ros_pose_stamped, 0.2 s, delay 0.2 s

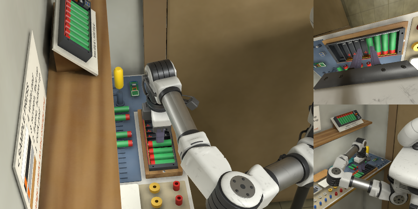R 596 -244 46, -1 -7 -100, 21 98 -7, 24. Camera 899 635 1021, -23 -69 -68, -95 32 0
pose: {position: {x: 0.5963, y: -0.2441, z: 0.0459}, orientation: {x: -0.104, y: -0.994, z: 0.035, w: 0.002}}
gripper: {position: 0.0237}

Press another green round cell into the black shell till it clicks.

pose: {position: {x: 0.5967, y: -0.2438, z: 0.0322}, orientation: {x: -0.104, y: -0.994, z: 0.035, w: 0.002}}
